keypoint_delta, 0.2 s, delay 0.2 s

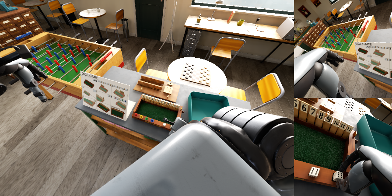R 192 740 280, -18 98 -8, 59 17 79, 4, tips 16 32 123, 25 60 124, 6 45 63, -14 43 56. L -363 270 244, 0 100 0, 56 0 -83, 96, tips 17 13 122, 29 -106 123, 6 -107 125, -18 -107 121. Base. Head -34 54. Camera 792, 0 81 59, 100 0 0

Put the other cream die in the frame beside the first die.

R472500487551510526547500519t503511497i499489496m500500500r500500500 L500500500 B500500500
